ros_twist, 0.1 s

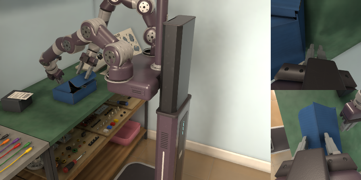R 430 -3 145, 26 42 -87, 96 -1 28, 53. L 602 13 69, 14 -50 -85, 99 1 16, 14. Base. Camera -491 1090 731, 41 -80 -44, -89 -46 0

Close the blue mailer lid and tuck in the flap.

right_twist: {linear: {x: 0.025, y: -0.005, z: 0.001}, angular: {x: 0.01, y: 0.44, z: 0.09}}
right_gripper: {position: 0.062}
left_twist: {linear: {x: -0.015, y: -0.018, z: 0.000}, angular: {x: 0.00, y: 0.00, z: 0.00}}
left_gripper: {position: 0.014}
cmd_vel: {linear: {x: 0.000, y: 0.000}, angular: {z: 0.00}}
